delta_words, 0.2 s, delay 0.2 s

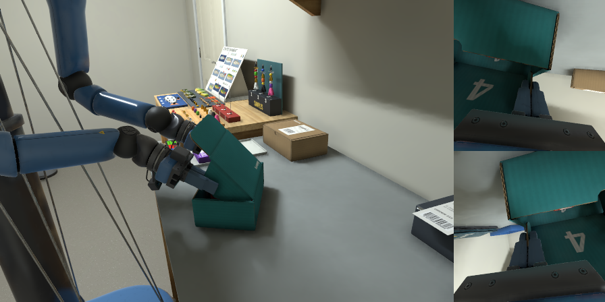R -54 338 628, 87 46 -19, 22 -2 97, 6. L -16 339 816, 87 46 -16, 17 2 98, 6. Base. Camera 449, -2 38 93, 100 6 0

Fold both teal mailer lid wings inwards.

R left 3 down 10 near 1 tipnear 1 tipright 5 close 6 L left 3 down 9 near 1 tipnear 1 tipright 5 close 6 B500500500
